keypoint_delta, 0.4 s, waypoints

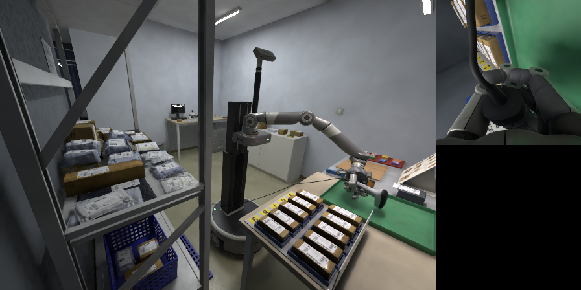R 761 500 747, -53 53 -67, 63 77 11, 0, tips 0 29 121, 30 -25 119, 0 22 178, -30 13 133. Base. Camera 1434, 1 31 95, 100 -3 0

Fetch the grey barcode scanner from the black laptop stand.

R500499500500500500500500500t500500500i500500500m500497499r500505498 B500500500
